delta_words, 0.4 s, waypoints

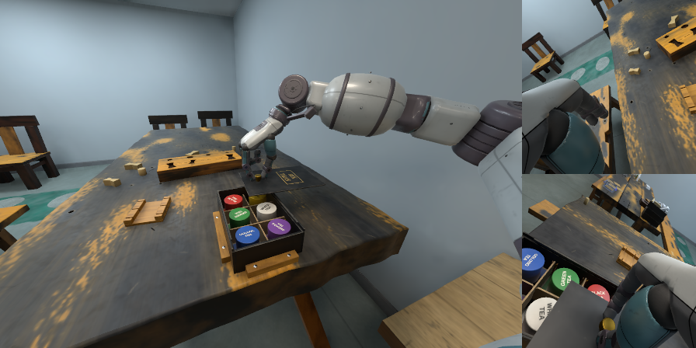R -10 219 490, 1 100 1, -97 1 -26, 5, tips 22 39 153, 24 75 154, 9 55 79. L -480 38 171, 0 100 0, 56 0 -83, 119, tips 21 14 152, 30 -130 154, 6 -130 154. Base. Head -34 24. Camera 1324, 0 41 91, 100 0 0

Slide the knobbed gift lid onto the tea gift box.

R left 39 down 1 near 104 tipnear 1 ccw 29 close 5t502517495i502483494m500500500 L right 0 B500500500
